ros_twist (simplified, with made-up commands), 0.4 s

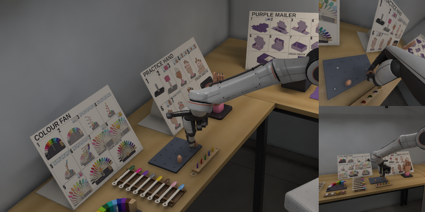R 532 368 61, 0 -1 -100, 92 -38 1, 3, tips 21 46 177, 23 80 179, 9 62 97, -14 57 87, -30 57 78. Base. Camera -857 1221 1200, 76 -40 -51, -49 -87 -6

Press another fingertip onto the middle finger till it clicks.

twist: {linear: {x: 0.071, y: -0.097, z: 0.180}, angular: {x: 0.02, y: 0.00, z: 0.43}}
gripper: {position: 0.000}
thumb: {thumb_x: 0.000, thumb_y: 0.000, thumb_z: 0.000}
index: {index_x: 0.000, index_y: 0.000, index_z: 0.000}
middle: {middle_x: 0.000, middle_y: 0.001, middle_z: -0.013}
ring: {ring_x: -0.002, ring_y: 0.004, ring_z: -0.014}
little: {little_x: -0.003, little_y: 0.004, little_z: -0.010}
cmd_vel: {linear: {x: 0.000, y: 0.000}, angular: {z: 0.000}}
